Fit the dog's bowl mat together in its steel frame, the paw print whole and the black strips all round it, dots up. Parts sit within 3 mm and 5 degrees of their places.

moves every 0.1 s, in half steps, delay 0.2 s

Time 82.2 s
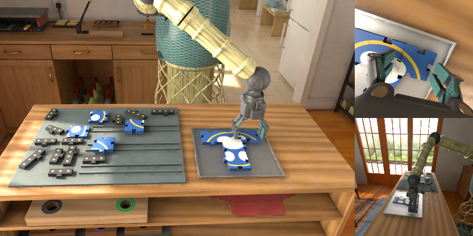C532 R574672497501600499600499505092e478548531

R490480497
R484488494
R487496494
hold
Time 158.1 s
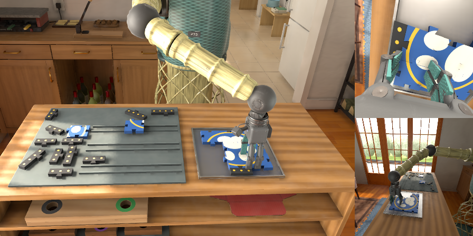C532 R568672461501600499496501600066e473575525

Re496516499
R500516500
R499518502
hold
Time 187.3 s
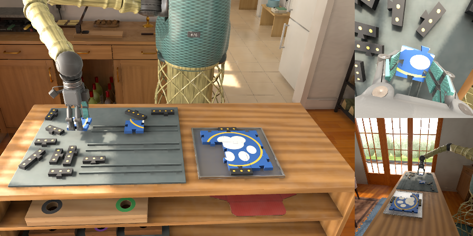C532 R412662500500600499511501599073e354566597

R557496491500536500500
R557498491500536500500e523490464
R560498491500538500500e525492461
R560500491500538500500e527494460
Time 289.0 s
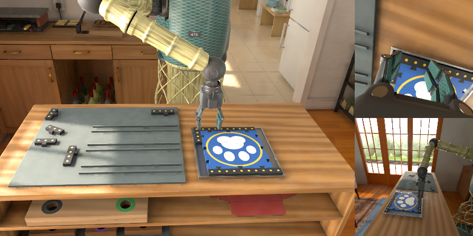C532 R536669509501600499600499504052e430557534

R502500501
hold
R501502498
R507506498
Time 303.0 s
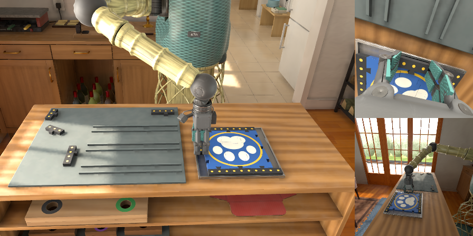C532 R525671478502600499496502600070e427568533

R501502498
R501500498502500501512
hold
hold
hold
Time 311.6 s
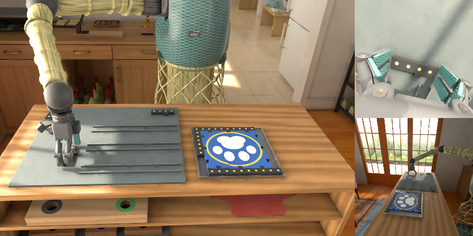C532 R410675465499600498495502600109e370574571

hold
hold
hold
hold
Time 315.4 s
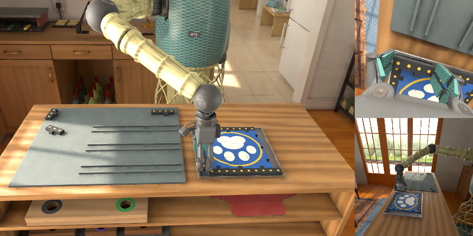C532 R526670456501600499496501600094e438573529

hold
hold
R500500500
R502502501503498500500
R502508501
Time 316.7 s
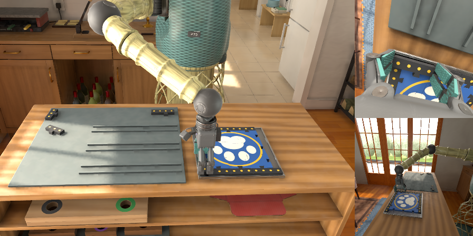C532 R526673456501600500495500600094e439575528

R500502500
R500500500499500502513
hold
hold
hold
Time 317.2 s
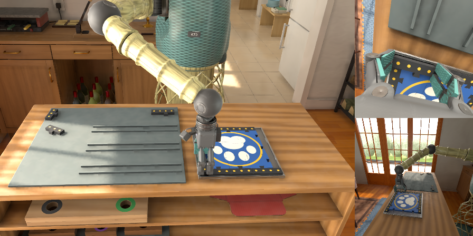C532 R526673456501600500495500600106e439574528

R502496501
R502482501e492496504
R502470501
R501474508
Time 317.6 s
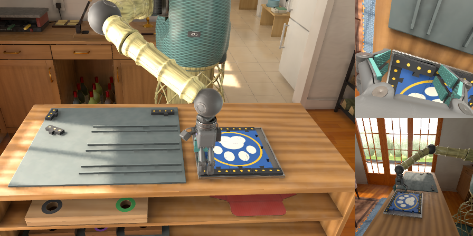C532 R526672456501600500495500600107e439574528

R501484517
R502494513
hold
hold
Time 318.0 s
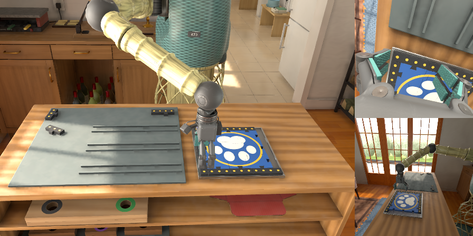C532 R527668458501600499495501600107e437571529

R500500500500500500460
R500498500498500499460
R500498500500500500460
R500500500500500500460
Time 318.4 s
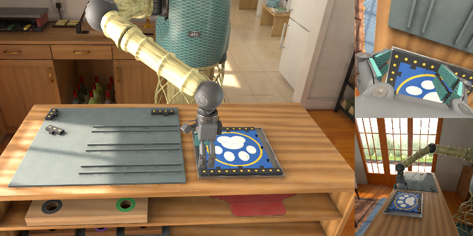C532 R527668458501600499495501600093e437571529

R502502501500500500460
R500500503500500500460
R500498500500500500473
R500498500
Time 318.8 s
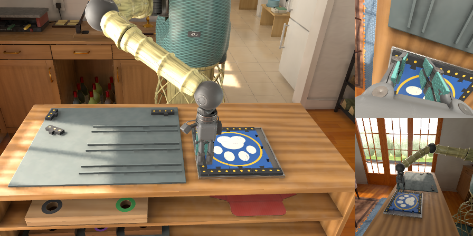C532 R527668458501600499495501600017e437571529

R500502503
R502506507499500502500
R502510507
R502512504
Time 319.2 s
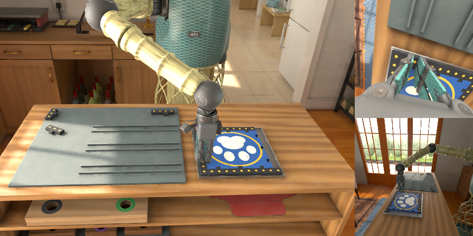C532 R527668459501600499495501600014e437571529

R502514501
R501514498e497514500
R500514500
R500510500
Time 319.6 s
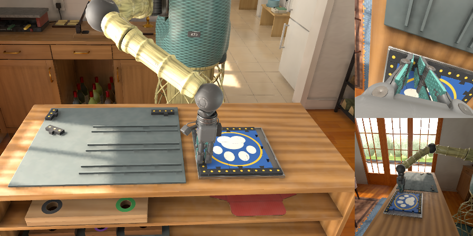C532 R527671459500600499495501600014e437573529

R500510500
hold
hold
R500506500
R500500500500500500531
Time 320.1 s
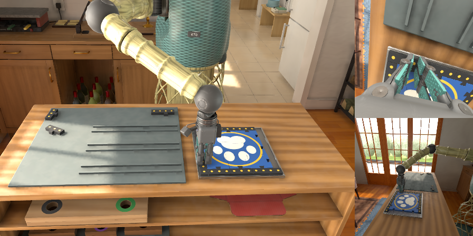C532 R527672459501600499495501600013e437573529

R500490500
R500480500
R499468502499502502500
R492460504e488480505
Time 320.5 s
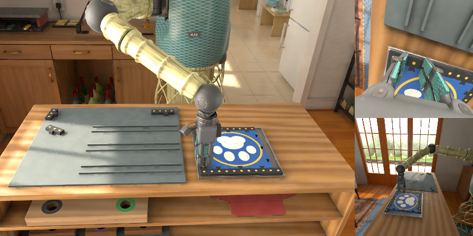C532 R527670459501600499495501600044e437572529

R475464508500504500500
R454472514500506500500
R431478520500508500500e434480525
R414486527500510500500e420482532
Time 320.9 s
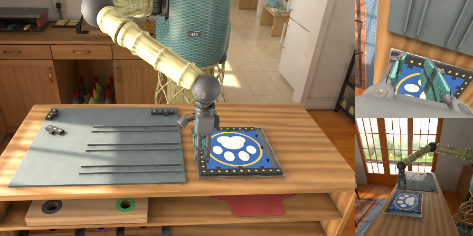C532 R521662461501600498498502600044e431566532

R403494531502510501500e412488538
R400496531503508500500e417488539
R402500532503508500500e416492544
R400500531502510501500e419494546
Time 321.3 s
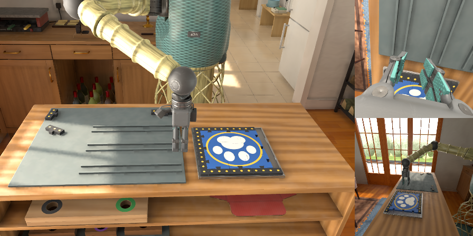C532 R501660467501600498505502600044e413563539

R400500531500510500500e423496547
R402500529500508500500e426494550
R400500531502508501500e425498554
R403500531502508501500e429502555
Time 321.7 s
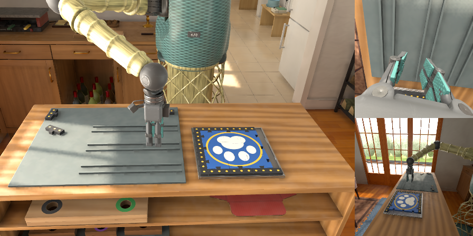C532 R479660474501600498512502599044e395562551

R403500531502508501500e432500558
R402500529500510500500e433504561
R402500529500510500500e436504563
R400498531502510501500e440504564
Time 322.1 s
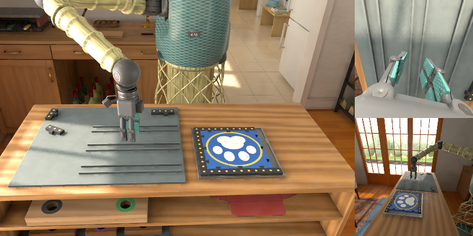C532 R457661480501600498519502598044e379562564

R405498532502508501500e443510564
R403500531502508501500e446508567
R400500531502508501500e449512567
R402500529500510500500
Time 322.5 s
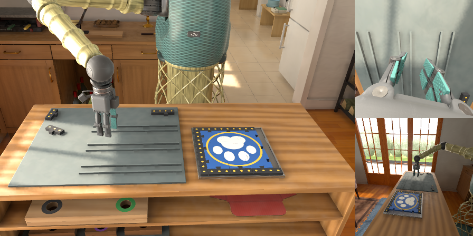C532 R435661487500600499525501597044e366564578

R403500531500510500500
R406500530502508501500
R409498527502508501500e464518564
R413500526499510502500e467524561
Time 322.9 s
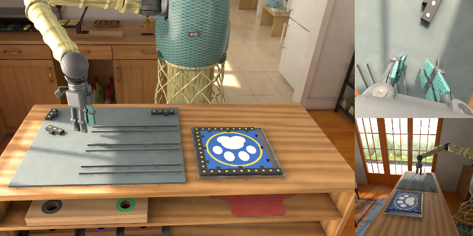C532 R413661494501600499532501595044e355566594

R420504526499510502500
R428506523502508501500
R442512519502508501500
R451514514500508500500
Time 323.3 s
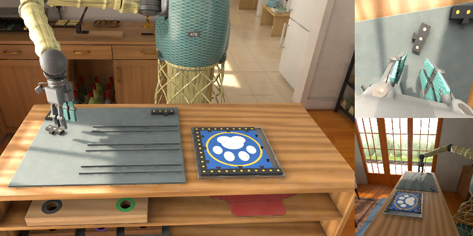C532 R394662499500600499538501592044e349570606

R461516512500508500500
R470518511500506503500
R481516507500504503500
R489510504
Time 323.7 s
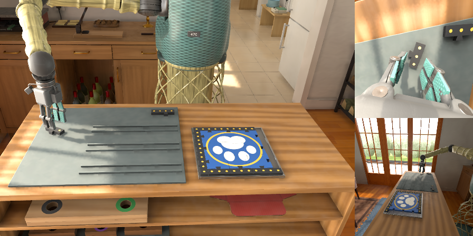C532 R385665502500600499543501590044e347572611

R496504502
hold
R500500500
hold
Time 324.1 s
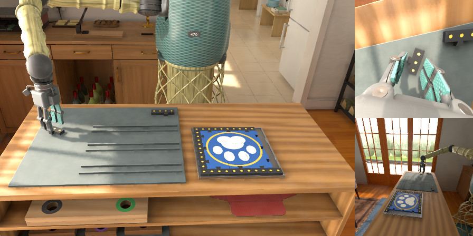C532 R383667503500600499544501590044e347573612

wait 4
R503496500
hold
hold
R502500501
hold
R502500501
R502504501
R502508501498502499500
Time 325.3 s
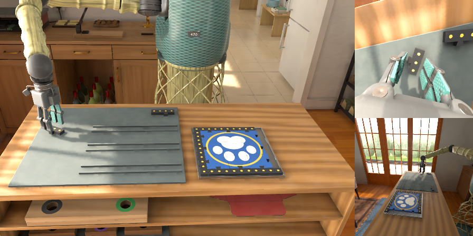C532 R383667503500600499544501590044e347573612

R502514501e499512502
R502518501
R502516501
R503512500
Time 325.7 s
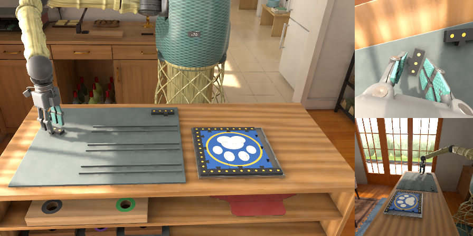C532 R383670503500600498545501589044e346575612

hold
hold
R502498501500500500484
hold
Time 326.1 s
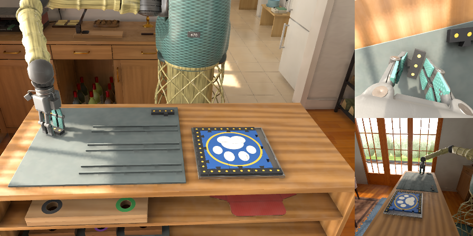C532 R383672503500600498545501589044e347575611

hold
hold
hold
hold
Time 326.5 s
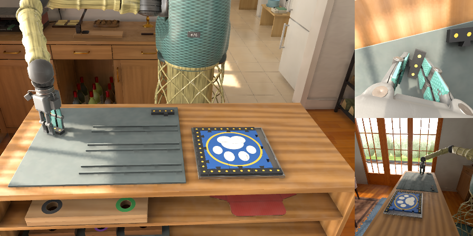C532 R383672503500600498545501589035e347575611

R500490500
R500478500500500500490
R506468500
R511462499500502500500
R529462493502506501500
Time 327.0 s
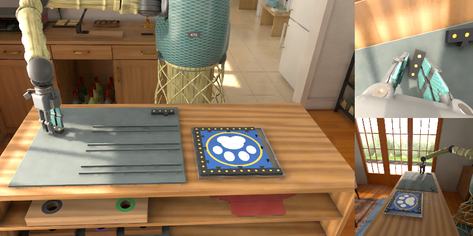C532 R383669503500600498545501589034e346574612

R550468490502510501500
R575478485500514500500e515486463
R594486482500514500500e521486450
R605492482500514500500e528482440
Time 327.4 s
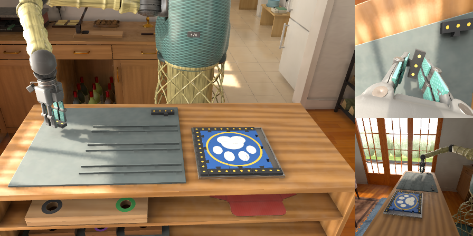C532 R391662501500600499550501587034e348571608

R609496480500516500500e534482432
R610498478500516500500e537482432
R610500478498514499500e542482428
R610500478500514497500e545484428
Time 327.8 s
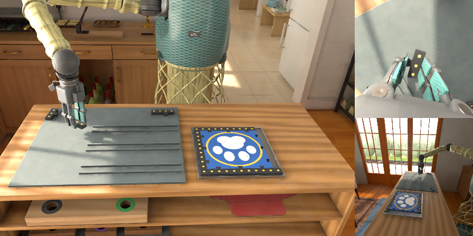C532 R414660497499600499560501580034e356566593

R610498478501514498500e549486426
R610498478500514500500e552486429
R609498480498514499500e555486432
R608498478498514499500e560486433
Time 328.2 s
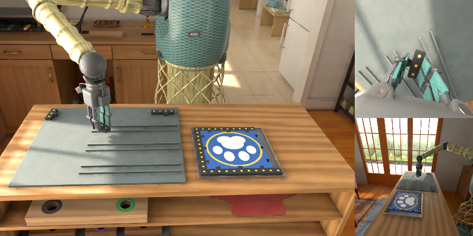C532 R439660492500600499568501573034e367563577

R608498478500516500500e568486429
R608498478500516500500e571488432
R609498477498514499500e570494436
R609500480498514499500e573496439
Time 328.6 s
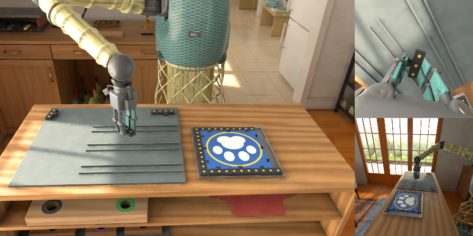C532 R463660487500600499576501564034e382560562

R609500480500514500500e577498440
R610498478500514500500e580500442
R609498477498514499500e582498446
R609498480498514499500e584498451
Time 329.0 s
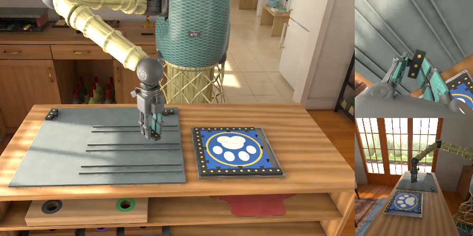C532 R487660482500600499583501556034e399559548

R606498480498514499500e586500455
R608500478498516499500e589504457
R609500477500516500500e592506460
R610498478500514500500e595508462
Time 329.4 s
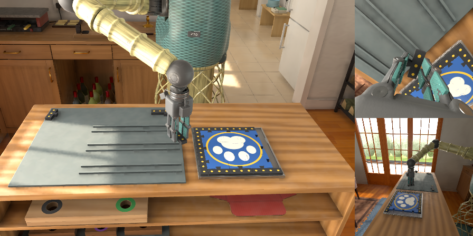C532 R511660478500600499589500546034e419559538

R609498480498514499500e597508467
R608500478498514499500e598510471
R608498478498514499500e597512475
R609498477498514499500e599514479
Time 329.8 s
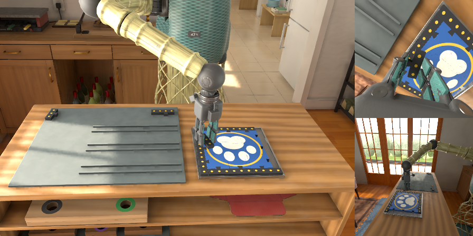C532 R535660473500600499593500536034e441561530

R608500478498514499500e601516483
R603500480498516499500e600516488
R595500481497516500500e593518492
R588502483498514499500e588520496
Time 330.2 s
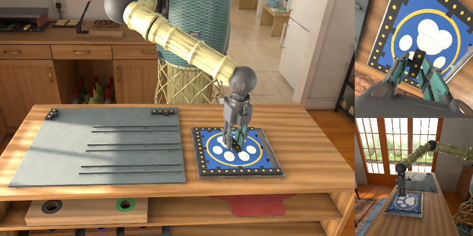C532 R559660468501600500597500525034e463565526

R580508484498514499500e579522499
R567514486498514499500e571524500
R556520490498514499500e561522502
R542524491498512499500e548524502
